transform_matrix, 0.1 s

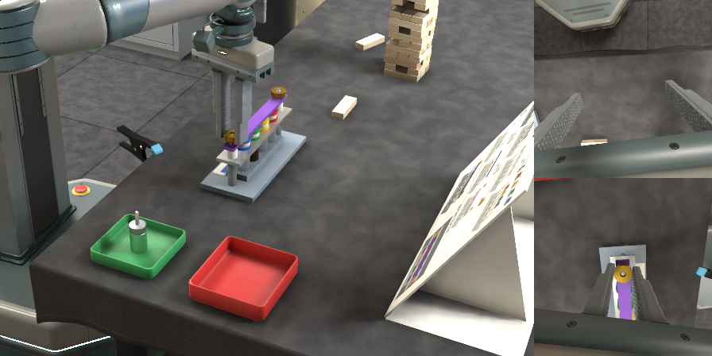R 551 -313 113, 0 0 -100, -96 29 0, 26. L 455 147 151, 0 0 -100, 0 100 0, 128. Camera 1017 -1491 843, -27 79 -54, 94 34 2
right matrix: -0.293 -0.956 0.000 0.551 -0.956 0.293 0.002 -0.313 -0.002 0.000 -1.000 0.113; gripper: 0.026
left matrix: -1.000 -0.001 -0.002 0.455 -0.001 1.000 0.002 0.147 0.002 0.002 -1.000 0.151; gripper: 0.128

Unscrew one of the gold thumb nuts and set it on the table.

right matrix: -0.010 -1.000 -0.001 0.551 -1.000 0.010 0.002 -0.314 -0.002 0.001 -1.000 0.113; gripper: 0.000
left matrix: -1.000 -0.001 -0.001 0.455 -0.001 1.000 0.001 0.147 0.001 0.001 -1.000 0.151
